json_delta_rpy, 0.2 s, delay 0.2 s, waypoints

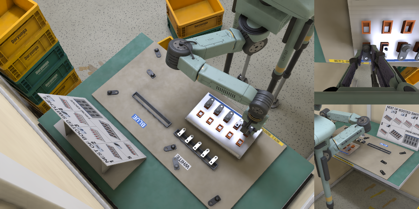R 518 233 61, 1 0 -100, 1 -100 0, 22. Base. Camera 1084 375 1376, -27 -35 -90, -68 73 -8

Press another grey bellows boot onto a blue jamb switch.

{"arm": {"position": {"x": 0.0, "y": 0.0, "z": 4.0}, "rotation": {"roll": -0.1, "pitch": 0.4, "yaw": -0.2}, "grip": 0.10}}
